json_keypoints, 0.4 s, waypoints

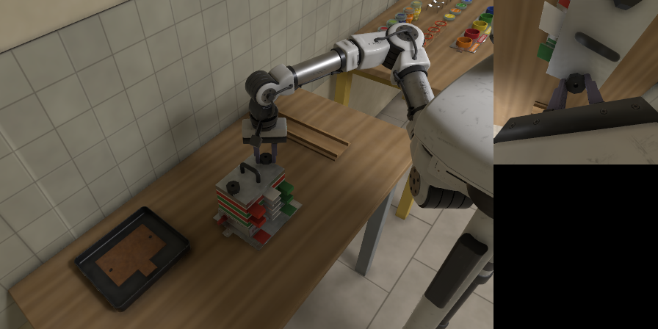R 632 144 159, 0 0 -100, 63 78 0, 32. Base. Camera 53 582 856, 60 -39 -70, -60 -80 -7
{"arm": {"points": [632.3, 143.9, 278.9, 615.9, 123.4, 158.9, 648.9, 164.2, 158.9]}, "base": [0.0, 0.0, 0.000]}

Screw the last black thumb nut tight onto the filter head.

{"arm": {"points": [632.5, 144.2, 279.8, 611.4, 142.5, 159.8, 653.7, 145.6, 159.8]}}
